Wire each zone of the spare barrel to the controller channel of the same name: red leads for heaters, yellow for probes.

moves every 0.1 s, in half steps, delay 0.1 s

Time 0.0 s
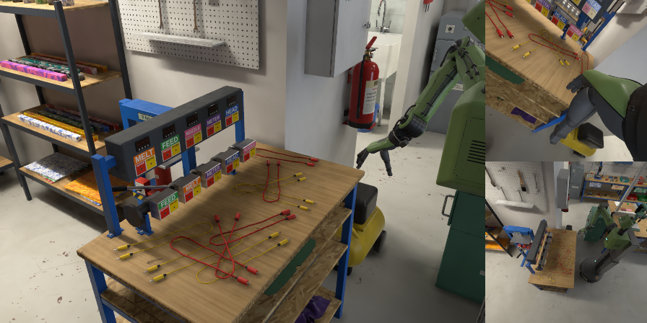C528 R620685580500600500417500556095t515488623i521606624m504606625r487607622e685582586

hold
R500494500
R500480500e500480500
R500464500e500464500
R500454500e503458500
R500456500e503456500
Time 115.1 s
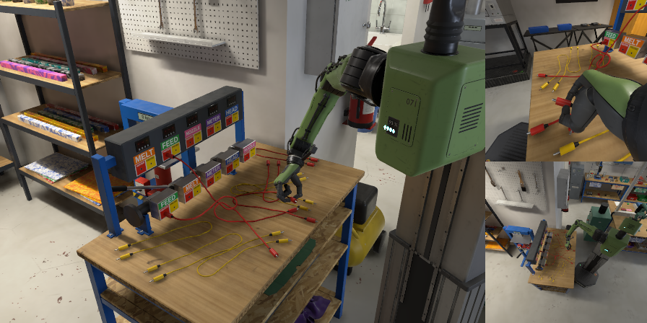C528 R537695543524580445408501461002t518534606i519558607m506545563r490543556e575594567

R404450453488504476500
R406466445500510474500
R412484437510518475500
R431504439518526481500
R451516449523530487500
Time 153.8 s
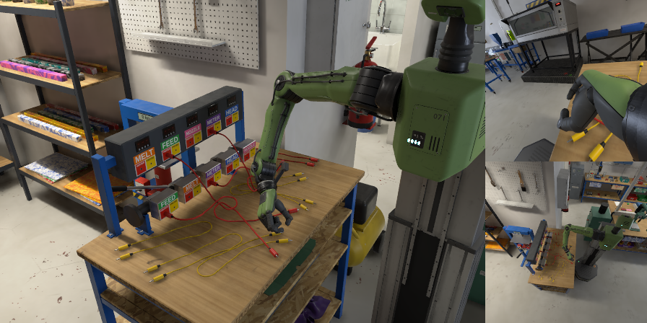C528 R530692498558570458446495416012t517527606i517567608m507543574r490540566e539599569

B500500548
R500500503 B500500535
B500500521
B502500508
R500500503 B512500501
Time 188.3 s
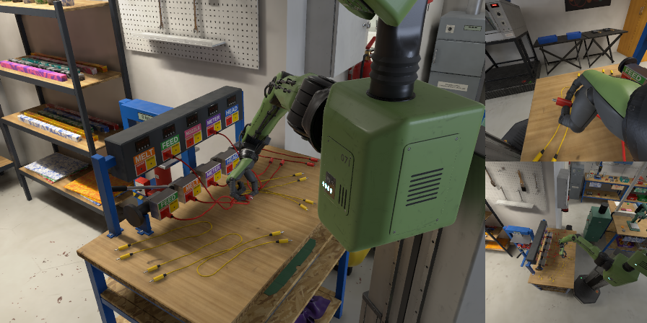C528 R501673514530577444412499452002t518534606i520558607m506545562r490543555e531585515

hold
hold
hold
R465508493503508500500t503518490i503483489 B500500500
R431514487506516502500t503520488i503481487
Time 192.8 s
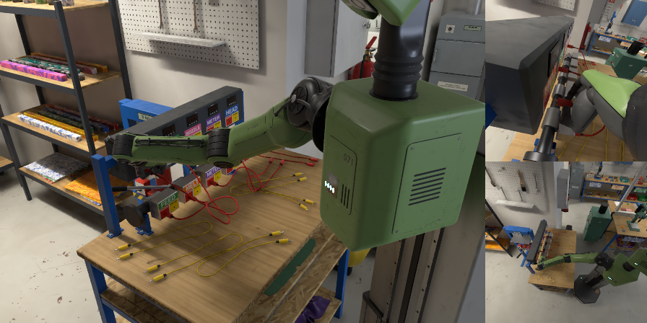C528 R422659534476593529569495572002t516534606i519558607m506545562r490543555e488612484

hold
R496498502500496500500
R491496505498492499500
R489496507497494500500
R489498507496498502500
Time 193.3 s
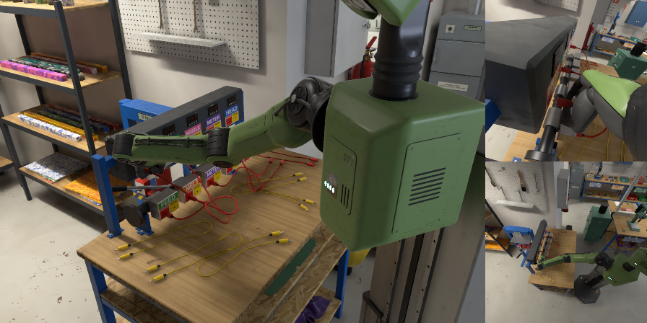C528 R421659535476593528566495575002t516534606i519558607m506545562r490543555e488611484

R491500505
R491500505496500502500
R489498504498500503500
R488498503498500503500
hold
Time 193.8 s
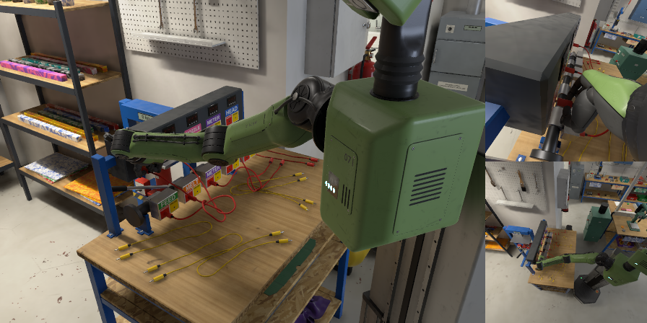C528 R419659536474593525566499575002t516534606i519558607m506545562r490543555e485609483

R492500501499500502500
hold
hold
R490500503499498502500
R486502505496498502500
R482500506495498503500
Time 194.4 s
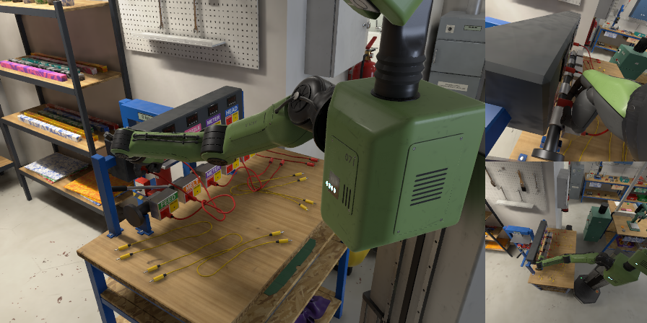C528 R418659537473593524567500575001t515535606i518558607m506545562r490543555e484609483

R482500506495500503500t505519489
R482500506495500503500
R481500508496498505500
hold
R481500508
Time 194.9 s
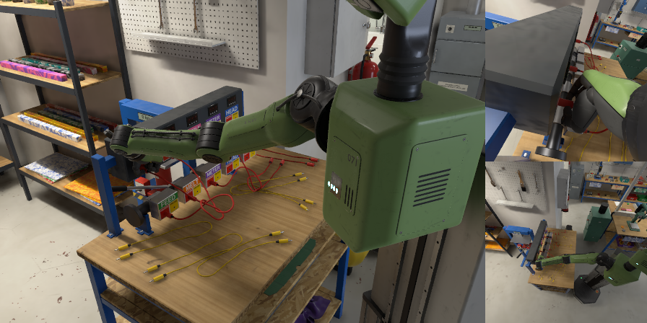C528 R417659537471593521567505574001t514535605i518558607m506545562r490543555e481606481

hold
hold
R492500504501498498500t505514492i503485491
R497500500504498495500t502505498i501494498
R498500499504498495500t500499500i499500500
R498498499502498497500t500498500i500501500
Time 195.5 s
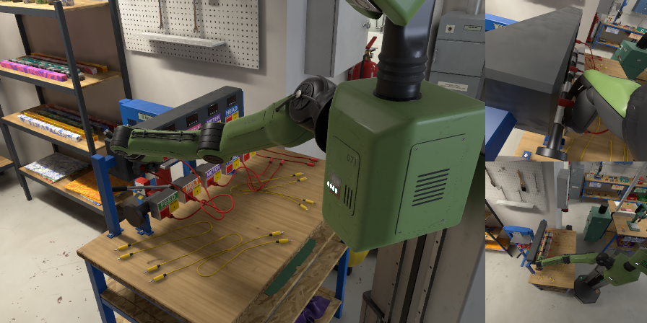C528 R417659537471593522567503574002t513535605i519559607m506545562r490543555e482607482

R507484495504500495500t500496500i500502499
R515468487508500493500t500495501i500502499
R533460475513502490500t502495500i499505499m500499505r500498504
R541468461514502488500t503497501m500498507r500497506
R522498436507502498500t503499501i499502501m500498508r500497507
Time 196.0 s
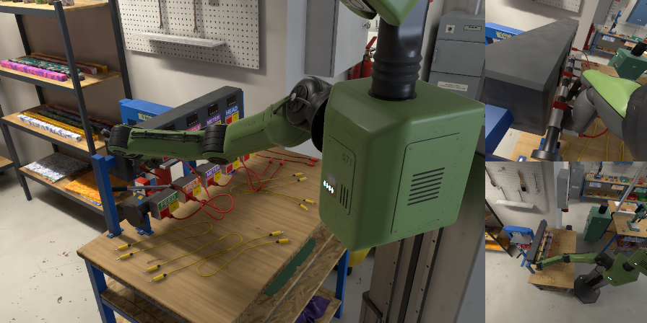C528 R420654535476593528567495574009t513529606i518564607m506545563r490543556e487609485

R495530412495502509500t502500501i500500501m500500506r500499506
R476554400490502515500t502500500m500501505r500500505
R471560401488500519500
R472566402487500520500m500500502
R476564408484500520500
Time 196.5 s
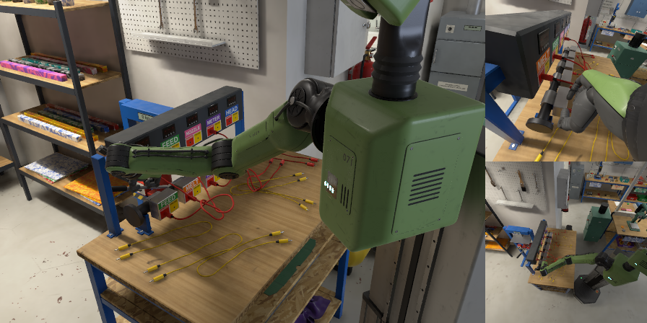C528 R419661514469591526568502573011t517528606i517566608m506544573r490540565e490619479

R480556418486500517500
R483544434489500514500
R490526461493500509500
hold
R497500498
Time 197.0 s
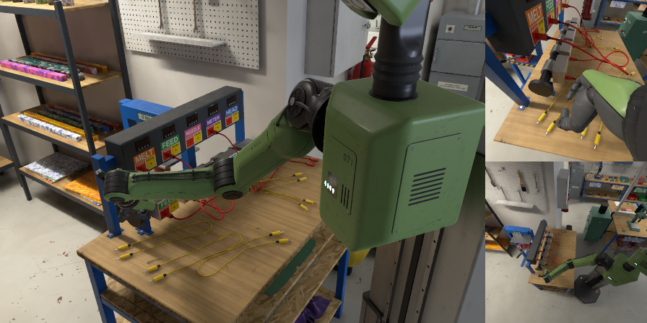C528 R415674495456588517567519572011t517528606i517566608m506543574r490540566e492627470

hold
R497500498500498500500t500501500i500499499
R487504487498484499500i500499500
R474508475495466496500i500499500
R464510464495454493500
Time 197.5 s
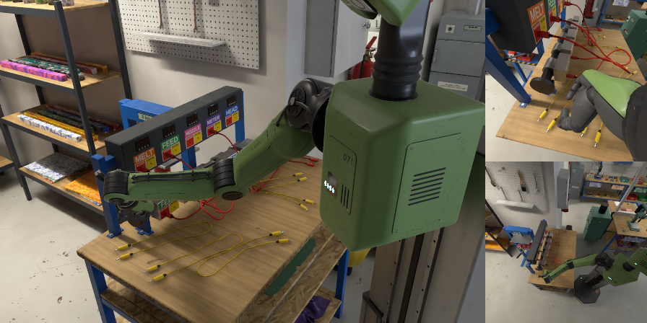C528 R413674493456588514563520575010t517529606i517565608m506543574r490540566e492627470

R459508458497450495500
R459506455498448496500
R459506452501446496500
R460504454502446497500
R461502452504446498500
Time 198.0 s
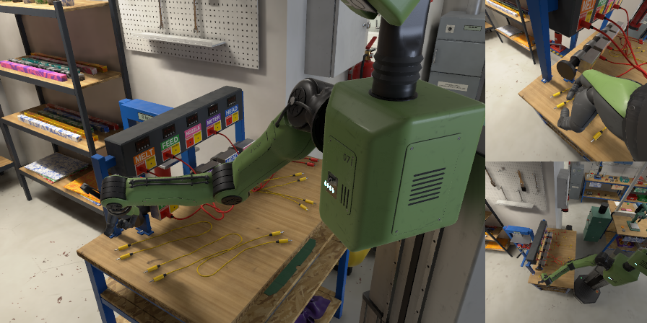C528 R403676482459591492525520595010t517529606i517565608m506543574r490540566e491628466

R464500452506446499500
R465500450508446499500
R467496451510446500500
R467494451512448501500
R469494453513448503500
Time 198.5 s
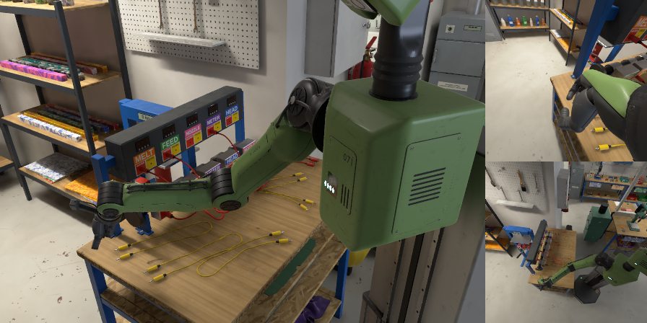C528 R395676470467592480482515597010t517529606i517565608m506543574r490540566e490630462

R470494454515450504500
R475494460515456504500
R482492468512466504500
R489494481508480503500
hold
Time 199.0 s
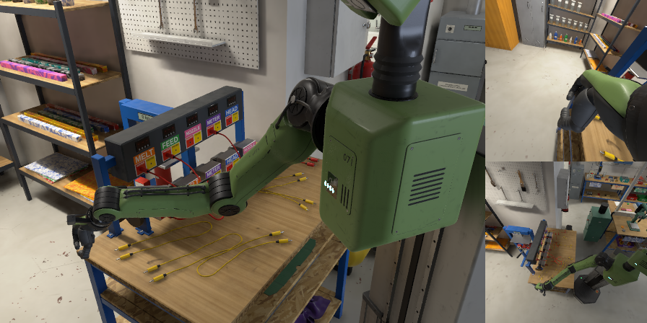C528 R388675459474594479442502581010t517529606i517565608m506543574r490540566e489631459

hold
hold
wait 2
R501502498
hold
hold
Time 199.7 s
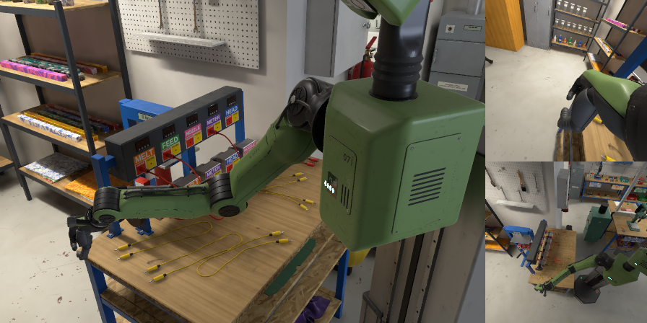C528 R387674457474594479437500578010t517529606i517565608m506543574r490540566e489631458

hold
R500500500 B500500495
B500500481
R500500503 B500500462
B500500447
B500500441
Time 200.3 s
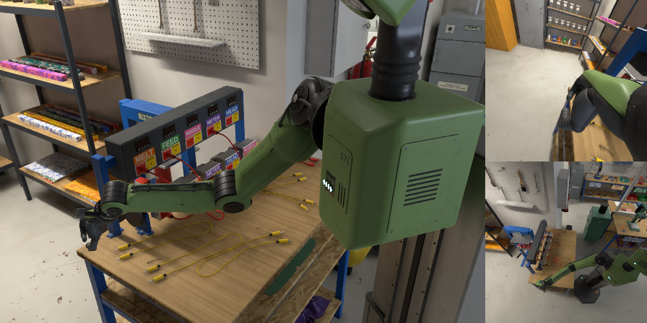C528 R391674470473594482443500582010t517529606i517565608m506543574r490540566e493631463

R502500501 B500500445
B500500457
B500500475
R498498496
R498498496
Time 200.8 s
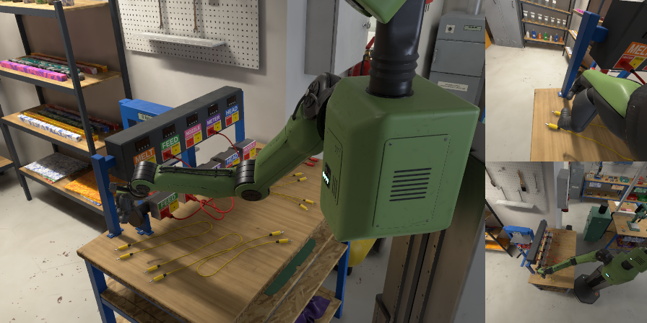C528 R405675497470594486456500590010t517529606i517565608m506543574r490540566e505631475

hold
R500500500
hold
hold
hold
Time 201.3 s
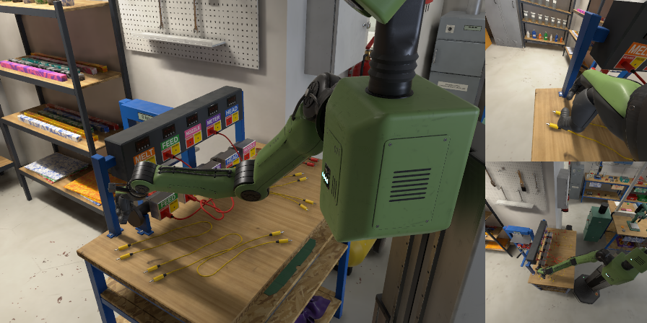C528 R404674496470594486456500590010t517529606i517565608m506543574r490540566e505631475

R500504500
R500514500e500514500
R500528500e500530500
R500542500e500542500
R498550499e500544497
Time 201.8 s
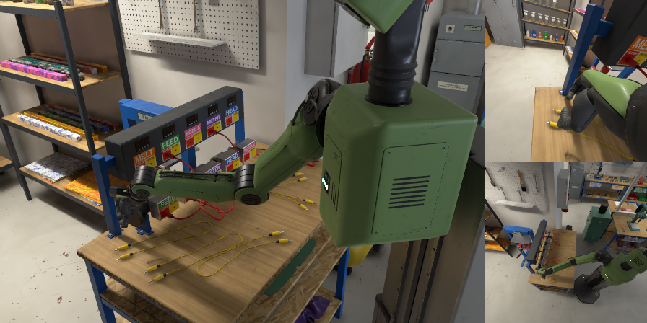C528 R405679496470594486456500590010t517529606i517565608m506543574r490540566e505634475

R500554497e500546497
R500550497e501546498
R500548500e500546500
R500546500e500544500
R500544500e500544500
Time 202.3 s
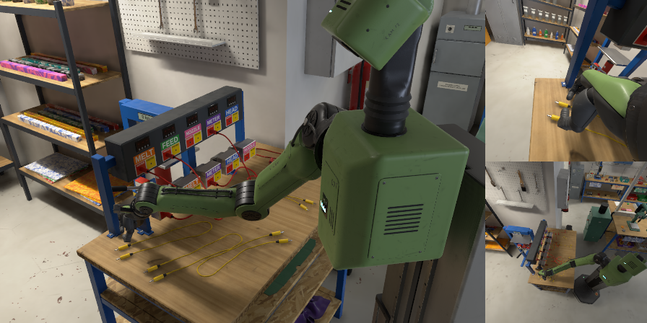C528 R404691496470594485456500590010t517529606i517565608m506543574r490540566e505646474

R500542500e500544500
R501542498e500544500
R500540497e500544500
R498534499e499544502
R500520500e499530502
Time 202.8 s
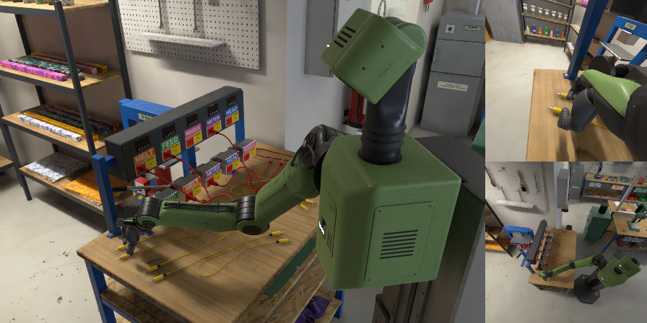C528 R405704496470594485456500590010t517529606i517565608m506543574r490540566e505658474

R500506500
hold
hold
hold
hold
R500502497
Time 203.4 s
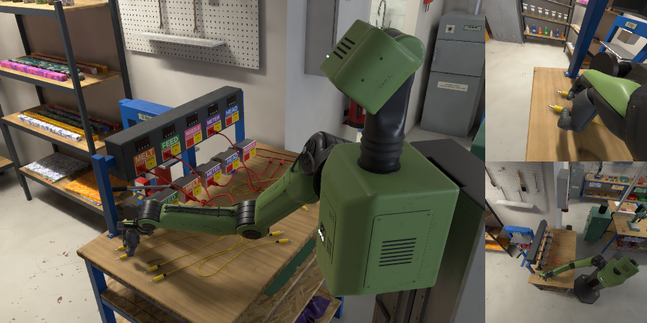C528 R404705496470594486456500590010t517529606i517565608m506543574r490540566e505662475

R498502496500498500500
R498500496
hold
hold
hold
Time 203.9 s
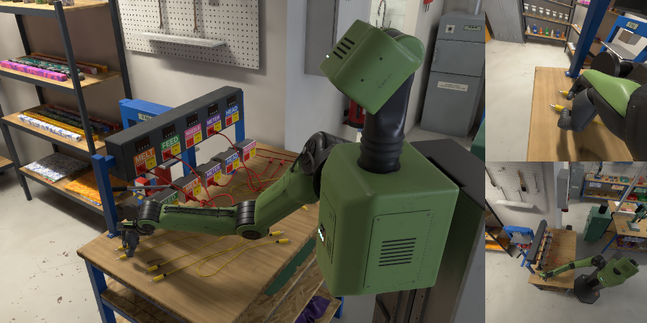C528 R404705496470594485455500589010t517529606i517565608m506543574r490540566e504662474

R500514500500498500500
R501528498500496500500
R501534498500496500500
R500530500500496500500
R500518500
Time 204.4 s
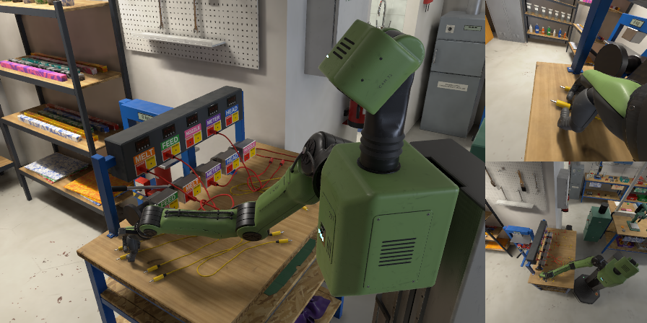C528 R404711495471594485453500588010t517529606i517565608m506543574r490540566e505663473

hold
hold
hold
hold
Rt500504500i501495500
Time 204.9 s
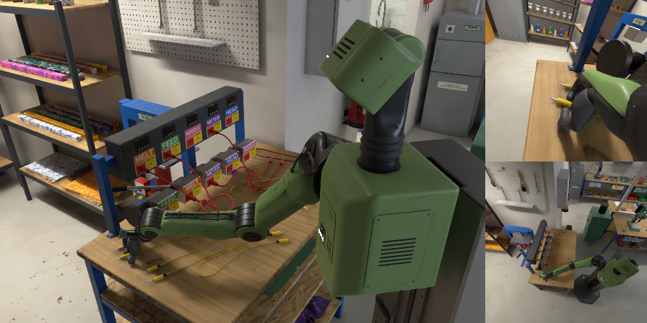C528 R404712495471594484452500588009t517529606i518565608m506543574r490540566e504663473

hold
Ri500495500
Rt500502500i500495500
Rt500502500i500495500
Rt500502500i501495500
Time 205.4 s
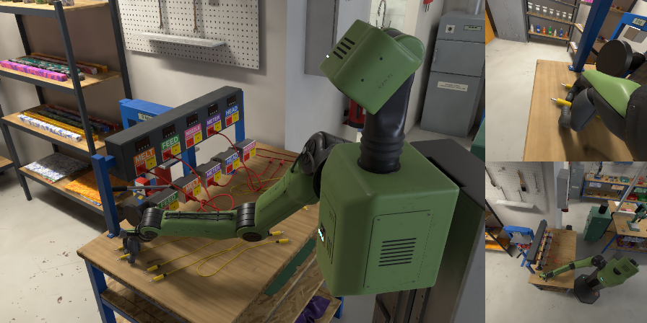C528 R404712495471594484452500588002t518533606i518559608m506543574r490540566e505663473

Rt500501499i500498498
Rt501507496i502493495m500500497r500500498
Rt502513493i503488492r500500497
Rt501509495i502491495m500500497
R500490500t501504498i501496498m500500497r500500497
